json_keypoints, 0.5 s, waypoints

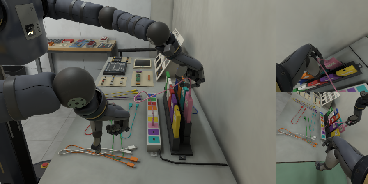R 444 -347 914, 0 0 -100, 42 91 0, 44, tips 15 6 120, 15 87 121, 6 43 74, -10 40 66, -22 39 60. L 697 -107 956, 9 3 -100, -99 -6 -9, 0, tips 18 -38 106, 19 -53 108, 7 -45 62, -10 -42 56, -22 -41 51. Base. Camera 536 -781 1265, -3 90 -44, 100 4 1
{"right": {"points": [443.7, -346.5, 1033.7, 430.7, -375.8, 913.7, 457.8, -317.8, 913.8], "thumb": [15.0, 6.2, 120.1], "index": [14.7, 87.0, 121.1], "middle": [6.5, 43.5, 74.3], "ring": [-9.8, 39.9, 66.1], "little": [-21.6, 39.3, 59.5]}, "left": {"points": [686.1, -110.2, 1075.2, 686.6, -107.3, 954.8, 706.5, -106.1, 956.6], "thumb": [17.5, -38.0, 105.9], "index": [18.9, -52.9, 108.0], "middle": [6.6, -44.6, 62.4], "ring": [-10.4, -42.2, 56.0], "little": [-21.8, -41.3, 51.0]}, "base": [0.0, 0.0, 0.000]}

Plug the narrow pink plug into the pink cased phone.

{"right": {"points": [445.1, -347.0, 1033.2, 431.9, -376.1, 913.2, 459.0, -318.2, 913.2], "thumb": [15.1, 5.9, 120.6], "middle": [6.5, 43.3, 73.7], "ring": [-9.8, 40.0, 66.3], "little": [-20.8, 38.8, 59.6]}, "left": {"points": [686.0, -110.7, 1060.8, 685.4, -107.4, 940.4, 705.3, -106.2, 942.0], "thumb": [21.6, -62.1, 88.9], "index": [25.0, -30.1, 90.0], "middle": [6.6, -44.6, 62.3], "ring": [-10.6, -42.5, 55.7], "little": [-21.4, -41.3, 50.9]}}
